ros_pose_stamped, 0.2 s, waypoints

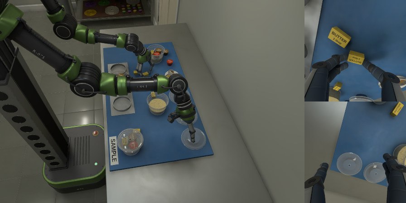R 662 -359 147, 0 0 -100, -43 90 0, 126, tips 0 -75 146, 12 74 147, -12 74 147. L 573 123 35, 5 -25 -97, 89 45 -7, 32, tips 0 25 145, 12 -25 147, -12 -24 147. Base. Camera 425 -848 985, 12 61 -78, 98 -17 2
right_pose: {position: {x: 0.6622, y: -0.3588, z: 0.1471}, orientation: {x: 0.223, y: -0.975, z: 0.001, w: 0.001}}
right_gripper: {position: 0.1261}
right_thumb: {thumb_x: 0.0000, thumb_y: -0.0748, thumb_z: 0.1455}
right_index: {index_x: 0.0115, index_y: 0.0738, index_z: 0.1470}
right_middle: {middle_x: -0.0115, middle_y: 0.0744, middle_z: 0.1470}
left_pose: {position: {x: 0.5734, y: 0.1234, z: 0.0347}, orientation: {x: 0.517, y: 0.846, z: -0.096, w: 0.088}}
left_gripper: {position: 0.0321}
left_thumb: {thumb_x: 0.0000, thumb_y: 0.0251, thumb_z: 0.1454}
left_index: {index_x: 0.0115, index_y: -0.0247, index_z: 0.1468}
left_middle: {middle_x: -0.0115, middle_y: -0.0236, middle_z: 0.1465}
base: {forward: 0.0000, left: 0.0000, turn_left: 0.000}

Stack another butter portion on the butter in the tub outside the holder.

right_thumb: {thumb_x: 0.0000, thumb_y: -0.0747, thumb_z: 0.1456}
right_index: {index_x: 0.0115, index_y: 0.0736, index_z: 0.1472}
left_pose: {position: {x: 0.5749, y: 0.1253, z: 0.0509}, orientation: {x: 0.512, y: 0.849, z: -0.096, w: 0.086}}
left_gripper: {position: 0.0144}
left_thumb: {thumb_x: 0.0000, thumb_y: 0.0191, thumb_z: 0.1444}
left_index: {index_x: 0.0115, index_y: -0.0186, index_z: 0.1456}
left_middle: {middle_x: -0.0115, middle_y: -0.0196, middle_z: 0.1455}
base: {forward: -0.0005, left: 0.0008, turn_left: 0.000}
